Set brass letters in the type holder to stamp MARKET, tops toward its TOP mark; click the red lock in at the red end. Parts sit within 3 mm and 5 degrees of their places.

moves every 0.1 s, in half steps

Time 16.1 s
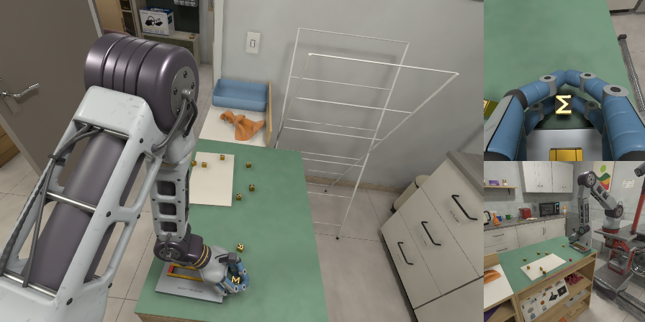C543 R518675312570571491487500401000t518496646i518507646m482514646r482484646e475535321

R500510500
R500506500
hold
hold
hold
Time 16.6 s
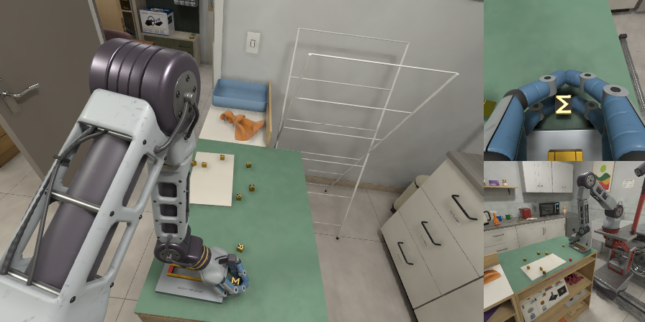C543 R518676311570571491487500401000t518496646i518507646m482514646r482484646e476537322

hold
Ri500482491m500482492
R500498500t500505497i500490495m500488495r500513495
Rt500491500i500505499m500500499r500502499
Rt500484500i500516500m500509500r500494500
Rt500483501i500517502m500510501r500492501
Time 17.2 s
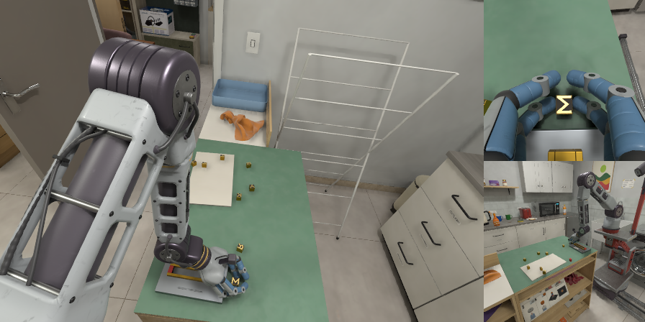C543 R518676311570571491487500401014t518485646i518515645m482519646r482481646e476537322

Rt500487501i500513502m500509501r500492501
Rm500504501r500496501
Ri500502500r500499500
Rm500499500
R499496501
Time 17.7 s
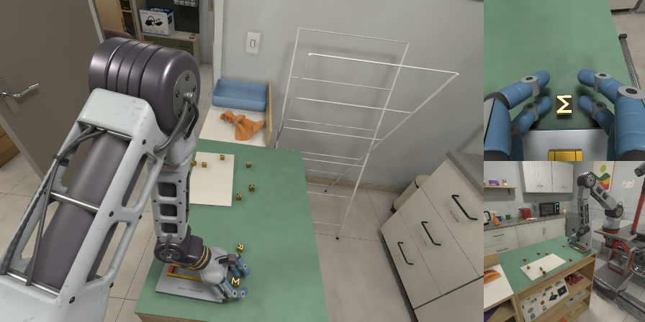C543 R518676311570571491487500401032t518476647i518524647m482525647r482476647e475537322

R497492500500502500500t500502500i500498500m500497500r500502500
R497490500t500505500i500495500m500494500r500505500
R497492500t500505500i500495500r500505500
Rt500505500i500495500m500494500r500506500
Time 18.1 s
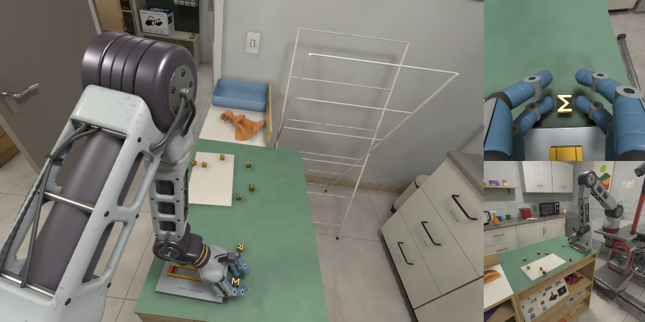C543 R517674312570571490486500401024t518480647i518520647m482520647r482479647e474535321

Rt500505500i500495500m500494500r500506500
Rt500505500i500495500m500494500r500506500
Rt500505500i500494500m500497500r500501500
Rt500505500i500494500m500499499
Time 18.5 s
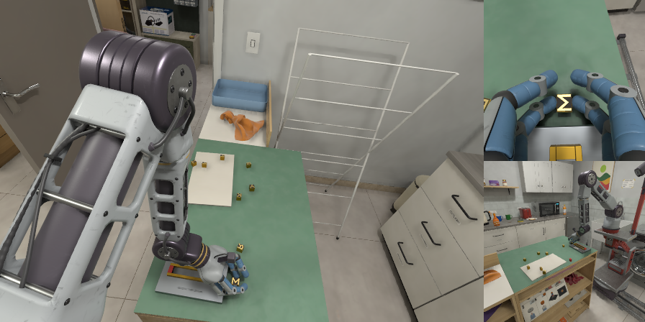C543 R517674312570571490486500401013t518486647i518515647m482516648r482483647e474535321

Rt500505500i500494500
Rt500505500i500494500
Rt500505500i500494500
Rt500505500i500495500
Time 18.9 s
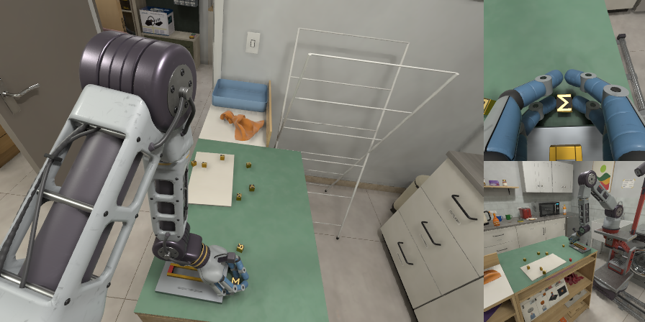C543 R517674312570571490486500401000t518492647i518508647m482517647r482482647e474535321

Rt500502499i500495498m500494498r500507498
Rt500506496i500489494m500487495r500514495
Rt500511493i500483489m500480491r500520491
Rt500512494i500483490m500479491r500521491
Rt500511494
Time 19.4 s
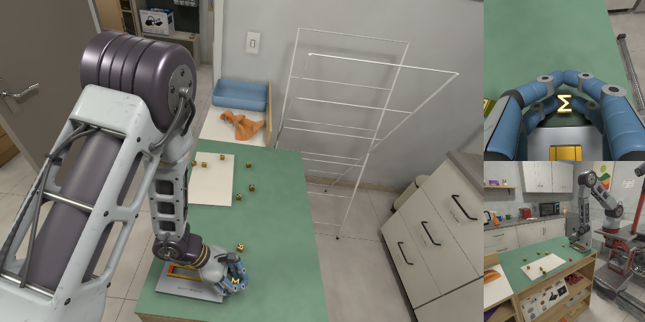C543 R517674312570571490486500401000t518494646i518505645m482515646r482485646e474535321

R500498500
R500490500
R499478501
R493458501501500499500
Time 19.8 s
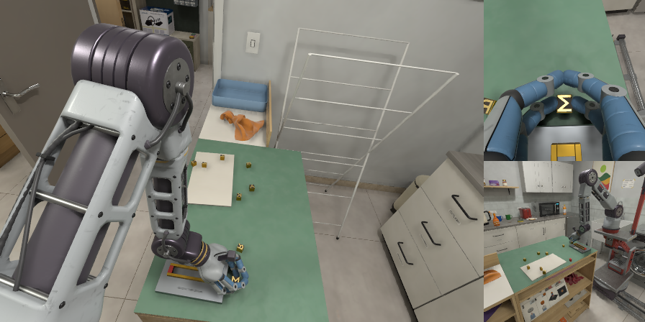C543 R517671312570571490486500401000t518494645i518505645m482515646r482485646e474532319

R483442503506500497500
R457438505507500499500
R435446507
R428474509499500501500
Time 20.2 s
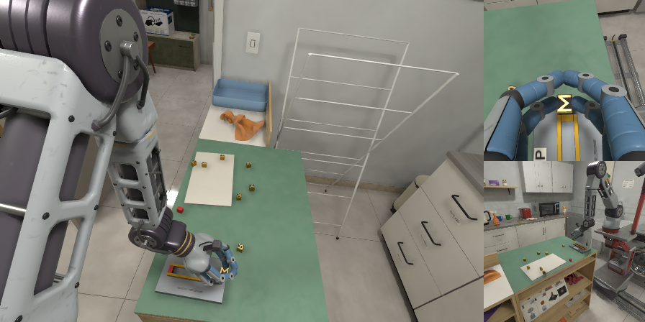C543 R506658313571571493486504401000t518494645i518505645m482515646r482485646e463521311

R438506508496500501500
R460520508493500501500
R482520504494498500500
R493512501
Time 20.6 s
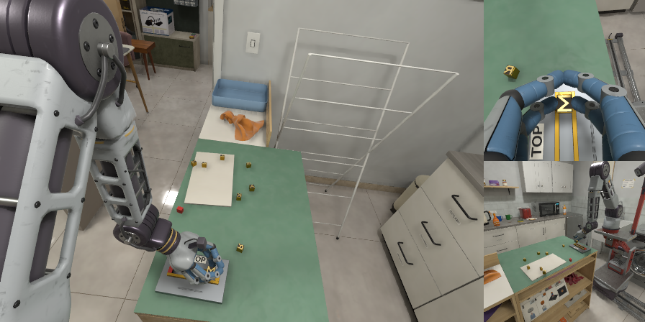C543 R499662314571570491487500401000t518494645i518505645m482515646r482485646e455523314

hold
hold
hold
R500500500499500501500
R501504501494500500500
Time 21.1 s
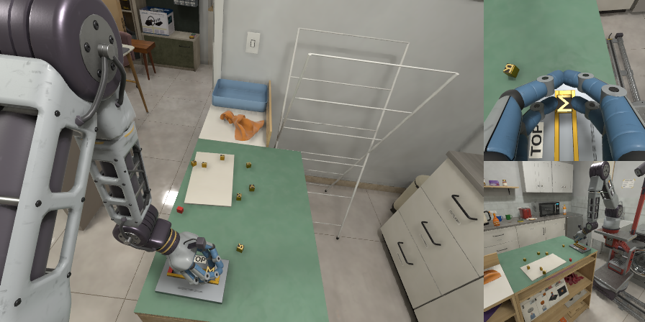C543 R499662314570571491487500401000t518494645i518505645m482515646r482485646e455523315

R503508503490500501500
R503512503489500503500
R501512501490498501500
R501512504489498500500
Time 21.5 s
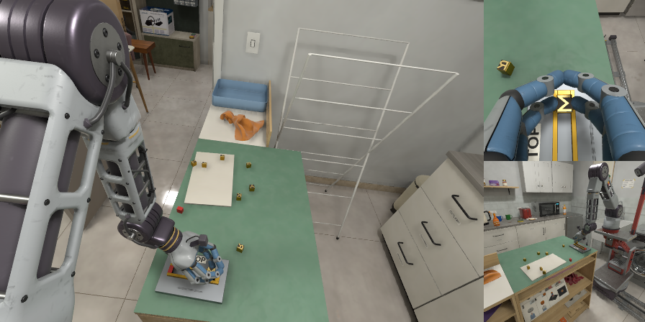C543 R499665314570570486488492401000t518494645i518505645m482515646r482485646e455526317

R500510503490500501500
R500510503493500501500
R500508500
R500508500
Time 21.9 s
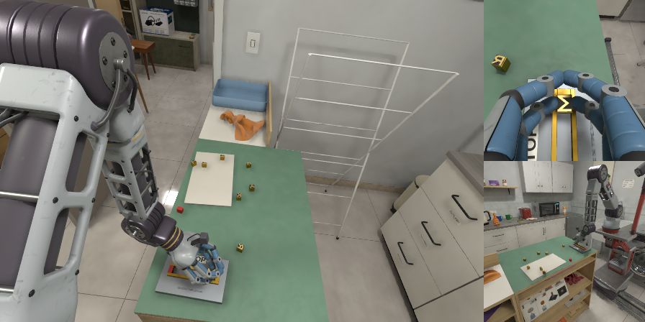C543 R499667315569570482488486402000t518494645i518505645m482515646r482485646e456528319

R501506501
hold
R500502503503500500500
R500502500508500500500
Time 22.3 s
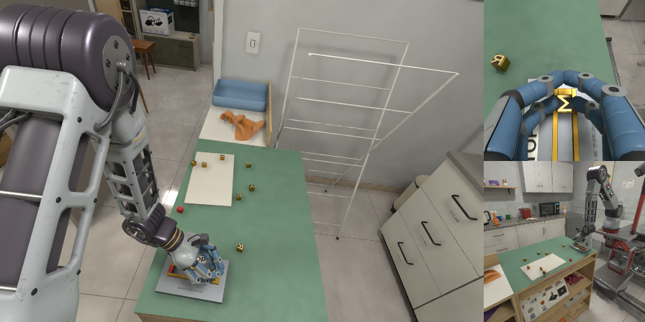C543 R500668315569570483488487402000t518494645i518505645m482515646r482485646e456529320

R501504496513500499500
R502506493517500497500
R500508494517500497500
R499504496
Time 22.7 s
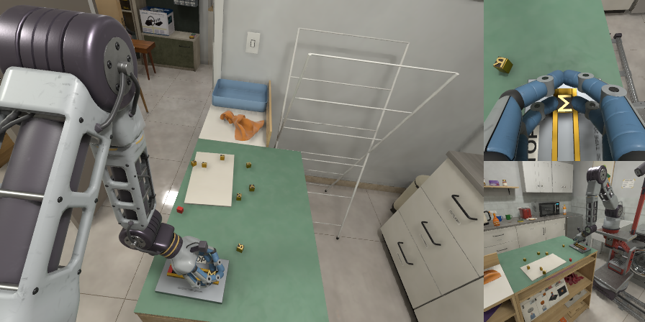C543 R500669314570570491488498401000t518494645i518505645m482515646r482485646e456530321

hold
hold
hold
R501500499t500505497i500490495m500485494r500514494
Rt500494500i500504499m500496498r500503498
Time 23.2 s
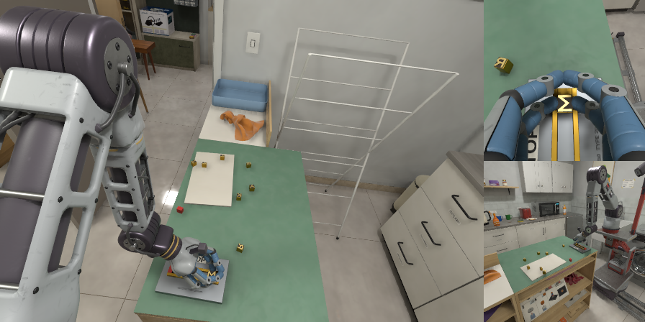C543 R500669314570570491488499401000t518493645i518505645m482515646r482485646e456530321

Rt500486501i500515501m500505500r500495500
Rt500486501i500517501m500507500r500494500
Rt500490501i500514502m500507500r500494500
hold
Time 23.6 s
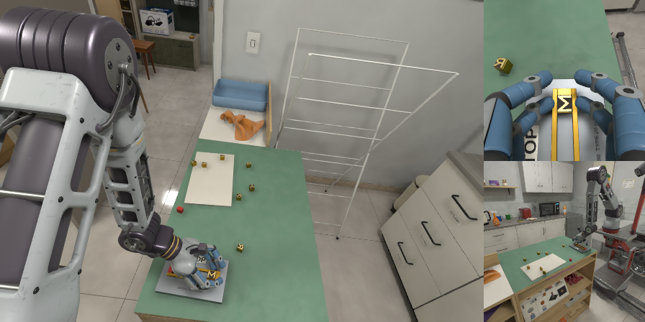C543 R500669314571570491488499401026t518479646i518520646m482522646r482479646e456530321

Rm500501500r500499500
R500498500t500498500i500503500m500501500r500498500
R500490500t500498500
R500480503
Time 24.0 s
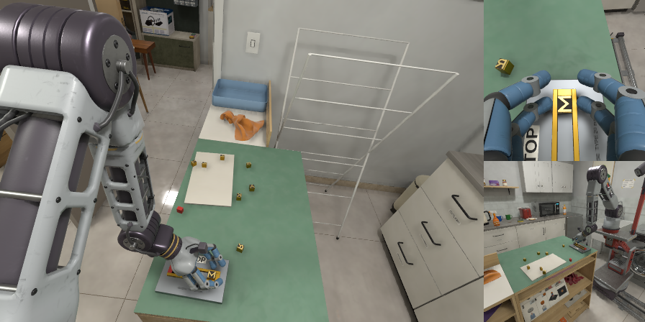C543 R500667314570570491488499401031t518477646i518524646m482523646r482476646e456529320

R503466511504502499500
R509456527508500500500
R520456553508498500500
R530462577507498499500
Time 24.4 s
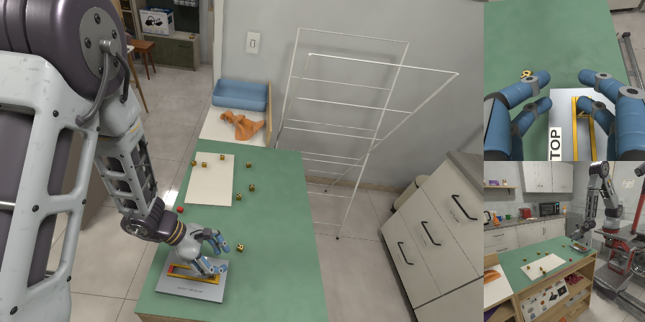C543 R503659322571571495489504401032t518477646i518524646m482523646r482476646e457521313

R534470598504496499500
R538476608501494499500
R541484614499492499500
R541490614499490499500
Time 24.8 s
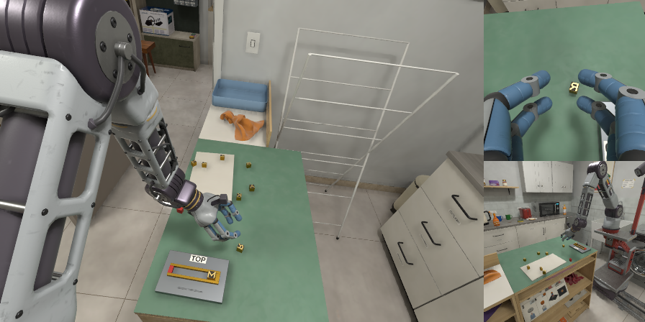C543 R511654346571570498493505400032t518476646i518524646m482523646r482476646e461521312

R541494614499490499500
R539500612497490500500
R539504612497490500500
R539508612497488500500
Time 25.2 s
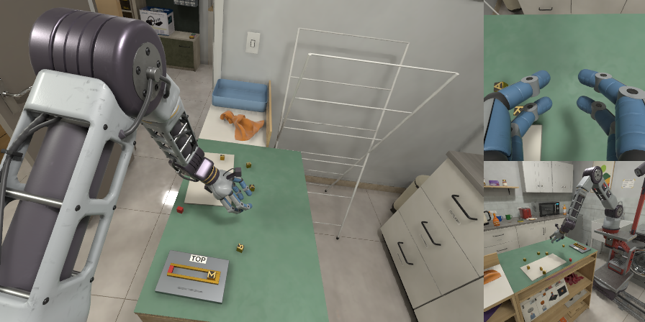C543 R520655371571570501500502400032t518476646i518524646m482523646r482476646e465529319

R539514612497488500500
R541518611497488500500
R538524602497488500500
R533530591500490500500
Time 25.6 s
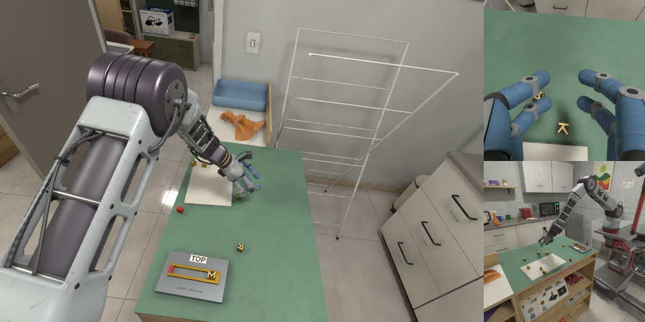C543 R528659394570571504508499400032t518476646i518524646m482523646r482476646e470543327

R524534574501492499500
R519532554501494499500
R512526533
R505520517
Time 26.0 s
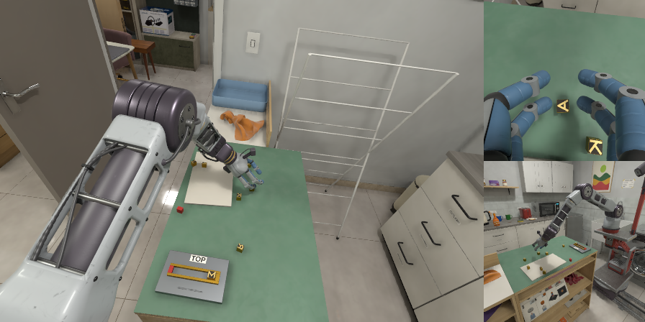C543 R532666404570571507511499401032t518476646i518524646m482523646r482476646e472555333

R501510507
hold
hold
R500508500
R500516500
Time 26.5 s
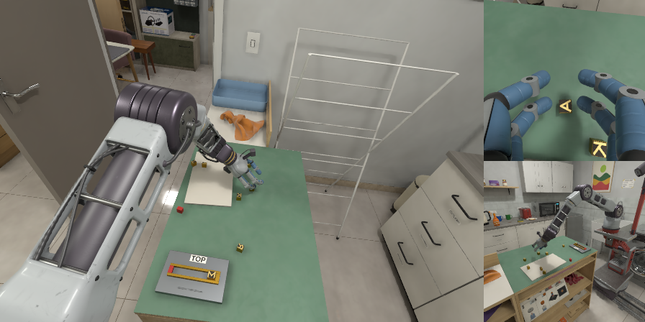C543 R532667405570571507511499401032t518476646i518524646m482523646r482476646e473557334

R500524500
R500524500
R500524500
R501518499t500501500i500499500m500499500r500501500
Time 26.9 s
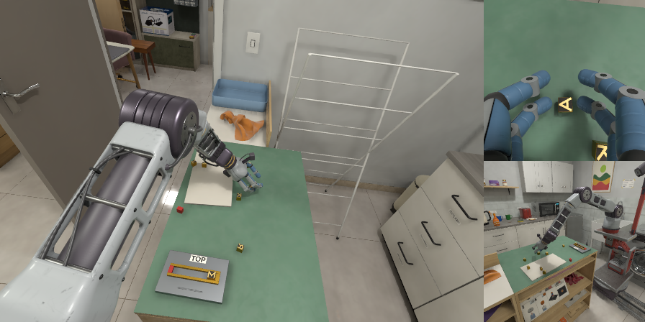C543 R532672405570571507511499401032t518476646i518524646m482523646r482476646e473560335

R500512500t500505500i500495500m500496500r500504500
R500508500
Rt500505500i500495500m500496500r500504500
Rt500505500i500495500m500496500r500504500
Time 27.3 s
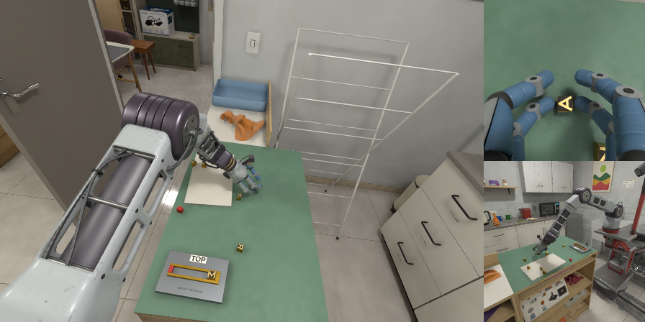C543 R532674405570571507511499401022t518481646i518520646m482520646r482480646e473562336

Rt500504500i500495500m500496500r500504500
Rt500504500i500495500m500496500r500504500
Rt500504500i500495500m500496500r500504500
Rt500504500i500495500m500501500r500499500
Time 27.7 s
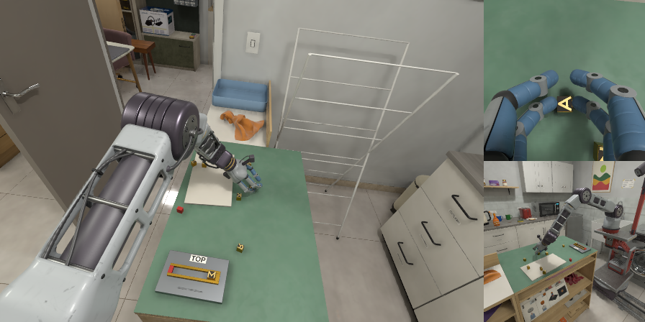C543 R532674405570571507511499401011t518487646i518514647m482517647r482483647e473562336

Rt500504500i500495500m500501500r500499500
Rt500504500i500495500
Rt500504500i500495500
Rt500504500i500495500
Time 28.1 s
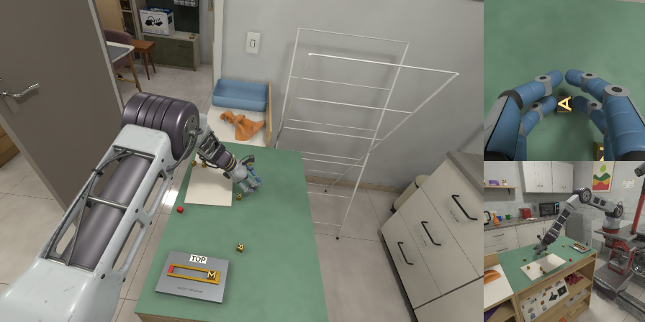C543 R532674405570571507511499401001t518492646i518508647m482518647r482482647e473562336

Rt500501500i500499500m500498500r500502500
Rt500504498i500494497m500492498r500508498
Rt500502500i500498500m500498500r500502500
Rt500502499i500497499m500497499r500503499
Rt500506497i500489495m500490496r500510496
Rt500511494i500482490m500482492r500518492
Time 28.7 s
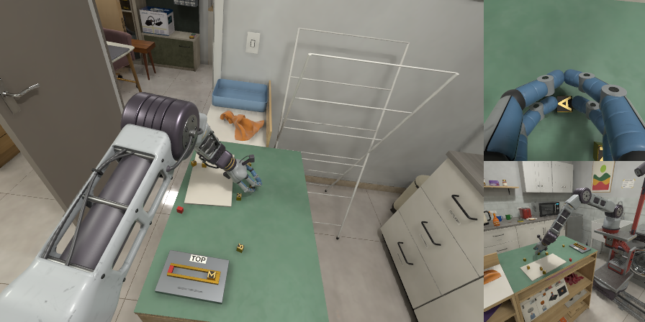C543 R532674405570571507511499401000t518494646i518506647m482516647r482484647e473562336

Rt500513493i500480489m500480491r500520491
R500492500i500481490
R499480499t500512494r500519492
R495464489503500500500
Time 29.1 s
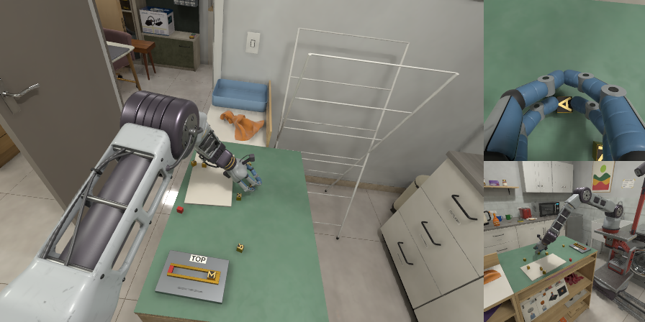C543 R532672404570571507511499401000t518495646i518505646m482515646r482485646e473560335

R489452474503502500500
R480448450503506500500
R470452426503510503500
R460458407504512501500
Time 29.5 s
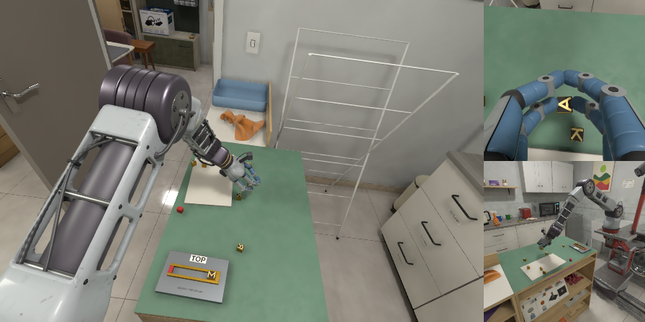C543 R528662394570571507507502400000t518495646i518505646m482515646r482485646e470546329

R456468397504514501500
R454476392504514501500
R454482389504514501500
R452490388501512501500
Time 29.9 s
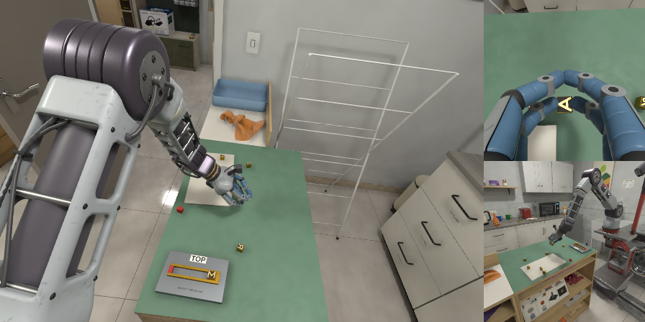C543 R518656371570571503498507400000t518495646i518505646m482515646r482485646e465531320

R452494388501512501500
R452498388503512500500
R452502388501512501500
R454506389499510501500
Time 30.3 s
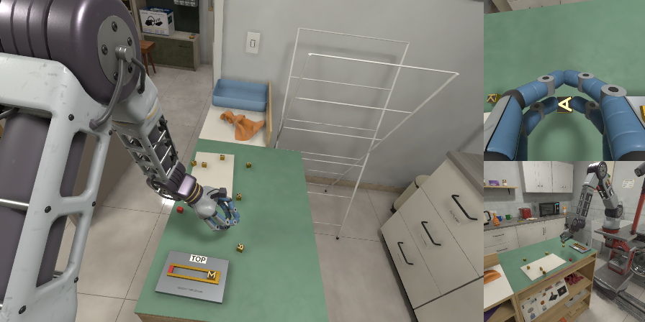C543 R508655347570571499490509401000t518495646i518505646m482515646r482485646e460522313

R454510389497508500500
R455516396
R459520406494504500500
R467524423490502501500
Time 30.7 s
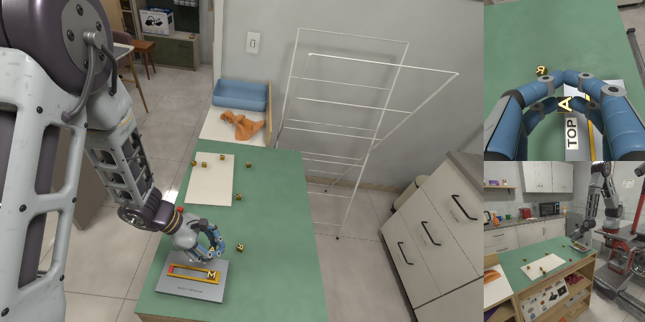C543 R498658324570571496487507401000t518495646i518505646m482515646r482485646e453520311

R475524443490500501500
R484520463492500500500
R490516479493500501500
R496508490496500501500
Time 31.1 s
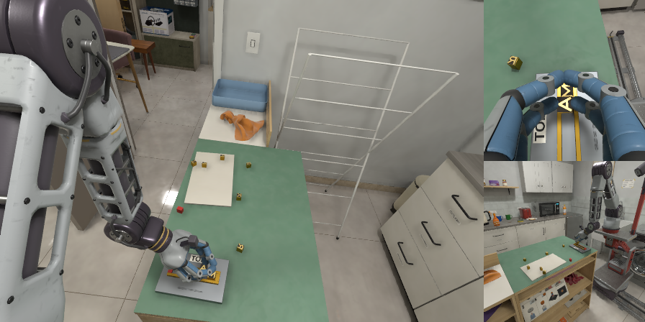C543 R494662315570571491487501401000t518495646i518505646m482515646r482485646e450523315

R500502497
hold
hold
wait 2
R500502500497500500500
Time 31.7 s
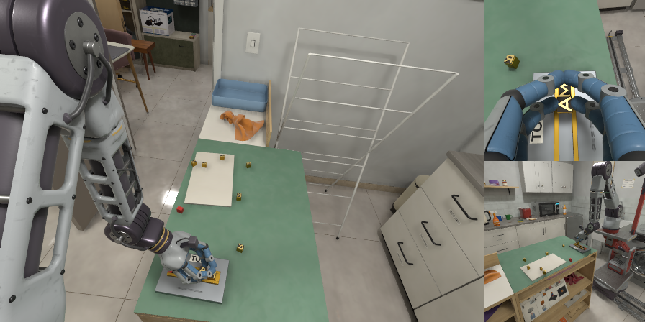C543 R494663314570571491487500401000t518495646i518505646m482515646r482485646e450523315

R501506501493500501500
R501510504490500501500
R500512503490500501500
R500512503489500503500
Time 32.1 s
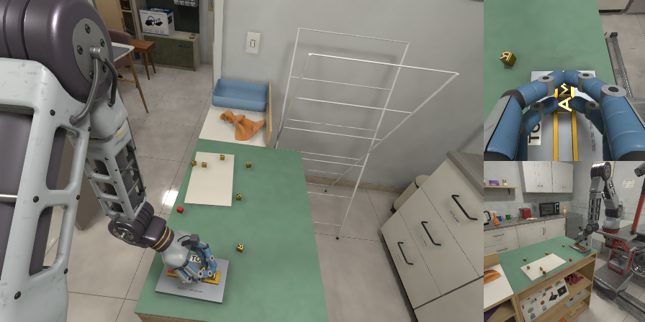C543 R494665315569571487487494401000t518495646i518505646m482515646r482485646e451526317

R501510504489500503500
R501510504490500501500
R501510501
R500510500
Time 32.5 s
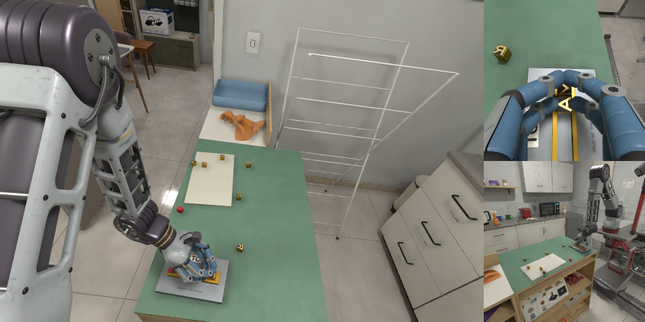C543 R494667315569571482487487402000t518495646i518505646m482515646r482485646e451528319

R500506500
R500506500
R501504501501500499500
R501502501504500499500
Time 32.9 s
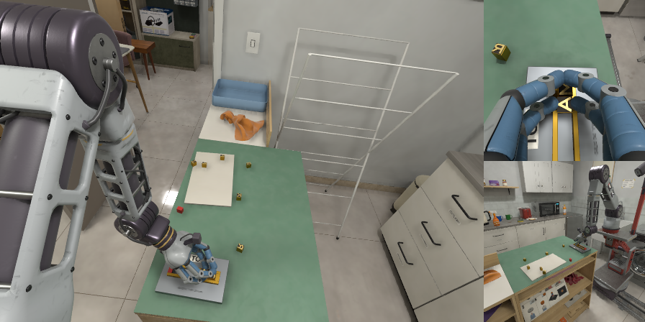C543 R495668315569570482487488402000t518495646i518505646m482515646r482485646e451529320

R501504499510500499500
R501506496514500497500
R502506493516500499500
R500504494514500500500
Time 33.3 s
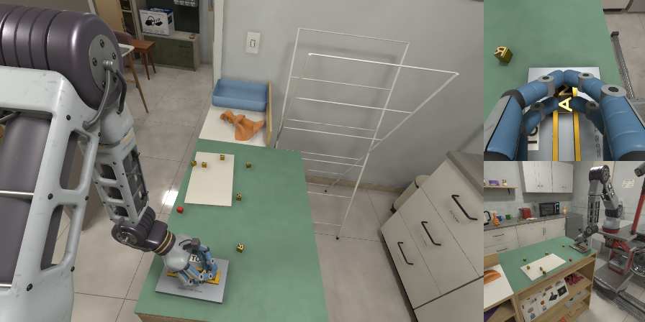C543 R495669315570571489487497401000t518495646i518505646m482516646r482485646e451530321

hold
R499504499501500499500
hold
hold
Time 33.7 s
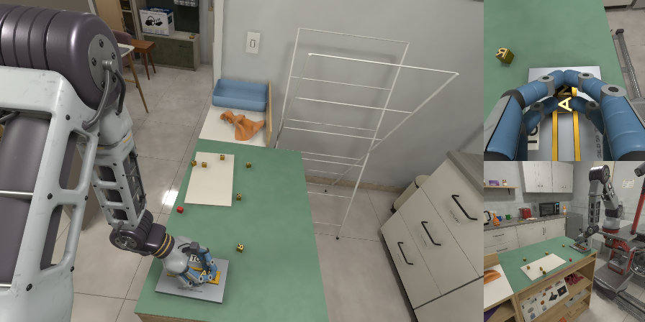C543 R495669314570571491487500401000t518495646i518505646m482515646r482485646e451530321

R501502499t500511495i500483491m500482493r500517493
Rt500502497i500494495m500490496r500510496
R500500500t500490501i500509500m500501500r500499500
Rt500484501i500516501m500506501r500494501
Ri500516502m500507501r500493501
Rr500493500
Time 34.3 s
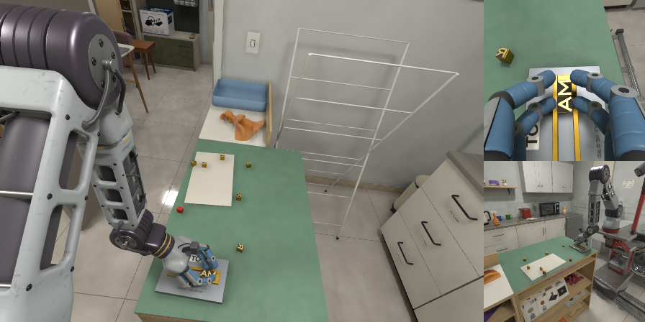C543 R495669315570571491487500401021t518481647i518517646m482519646r482480647e451530321

Rm500506501r500497500
Rm500501500
Rt500498500i500502500m500501500r500499500
R500492500i500502500
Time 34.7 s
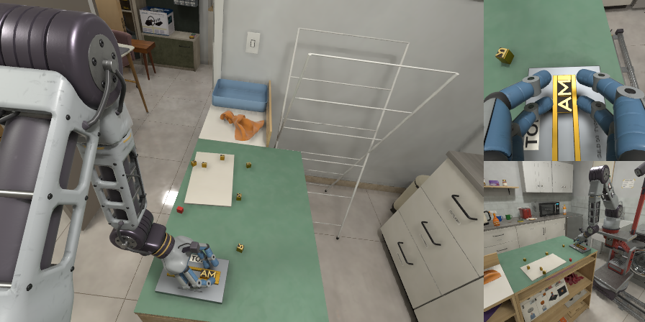C543 R495669314570571491487500401029t518477647i518522647m482523647r482477646e451530321

R500482500
R507468504501492501500
R514460512503482503500
R522462526504468504500
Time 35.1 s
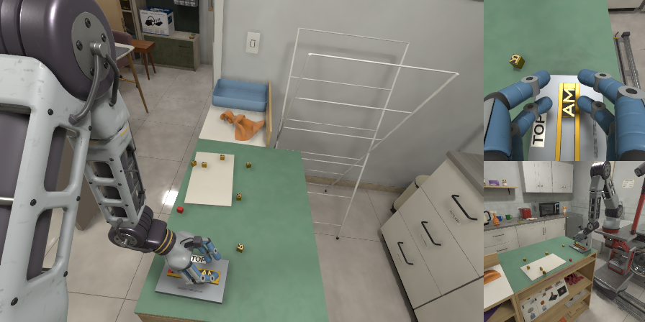C543 R497662317569572498496501400031t518476647i518524647m482523647r482476647e453523315

R530470546503456506500
R539476560503450506500
R543478564504448504500
R546480559504450501500
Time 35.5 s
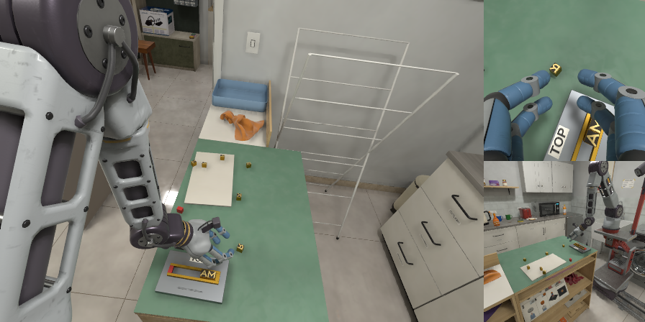C543 R505657330562575524532504405031t518476647i518524647m482523647r482476647e463516307

R546486547503450500500
R540496533499450501500
R538504519496450501500
R531512506494452503500
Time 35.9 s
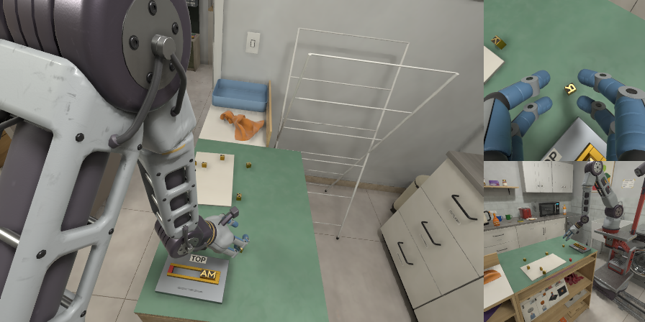C543 R513656337549576543564502423031t518476647i518524647m482523647r482476647e476515301

R523520498493452501500
R518524499493452501500
R520526506496456501500
R522526514499462501500
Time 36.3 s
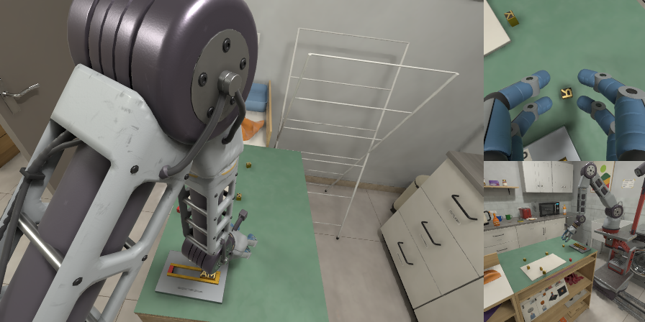C543 R517662338532578553586500449031t518476647i518524647m482523647r482476647e490518297

R521528519500470500500
R514524514499482499500
R508520509500490500500
R504510504500496500500
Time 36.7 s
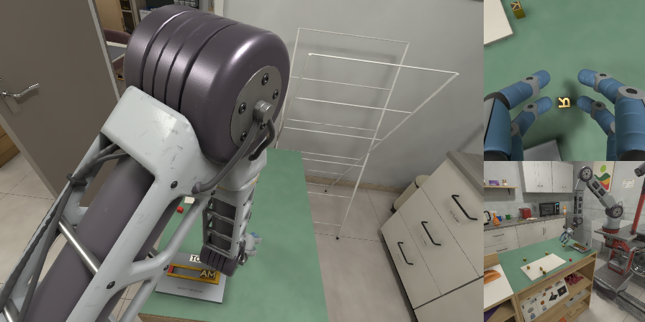C543 R520667341525579557592500460031t518476647i518524647m482523647r482476647e498523298

hold
hold
hold
R500508503
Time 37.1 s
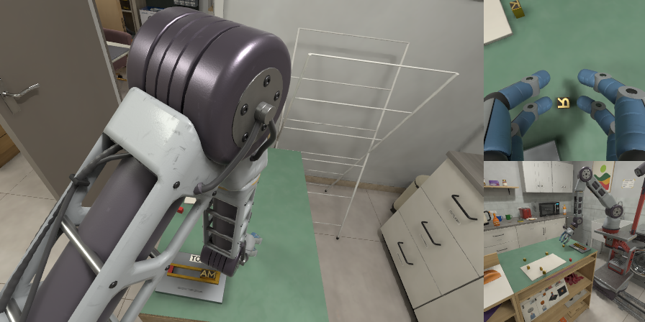C543 R520667341525579557592500460031t518476647i518524647m482523647r482476647e498523298

R500516503
R499522504
R497526503
R499524501
